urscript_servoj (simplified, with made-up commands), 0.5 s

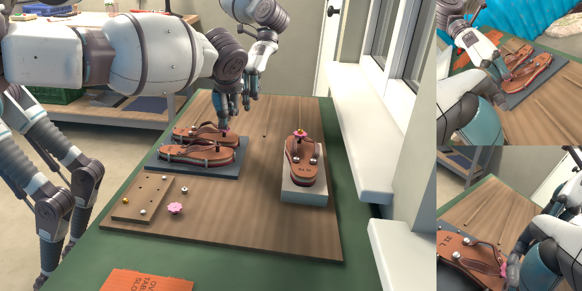R joints 104 45 -88 97 -75 54 133, 704 -87 76, 0 1 -100, 3 100 1, 0, tips 24 49 131, 28 63 132, 9 55 80. L joints 116 38 -102 86 123 -54 -64, 749 67 102, 1 -1 -100, 13 99 -1, 47, tips 21 -12 154, 21 -104 155, 9 -54 93. Torso joints 413. Base. Camera 880 -910 464, -21 86 -47, 97 23 0
right: servoj([1.8099, 0.7915, -1.5297, 1.6864, -1.3149, 0.9461, 2.3231])
right: rq_move(255)
right: set_thumb([0.024, 0.049, 0.131])
right: set_index([0.028, 0.063, 0.132])
right: set_middle([0.009, 0.055, 0.080])
left: servoj([2.0319, 0.6619, -1.7799, 1.5021, 2.1399, -0.9492, -1.1120])
left: rq_move(154)
left: set_thumb([0.021, -0.012, 0.154])
left: set_index([0.021, -0.104, 0.155])
left: set_middle([0.009, -0.054, 0.093])
set_torso([0.413])
set_base([0.000, 0.000, 0.0000])

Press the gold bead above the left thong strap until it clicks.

right: servoj([1.8228, 0.7964, -1.5274, 1.7004, -1.3185, 0.9610, 2.3412])
right: set_thumb([0.027, 0.064, 0.124])
right: set_index([0.031, 0.050, 0.126])
right: set_middle([0.009, 0.056, 0.078])
left: servoj([2.0351, 0.6633, -1.7794, 1.5051, 2.1394, -0.9495, -1.1097])
left: rq_move(153)
left: set_thumb([0.021, -0.011, 0.154])
left: set_index([0.022, -0.104, 0.155])
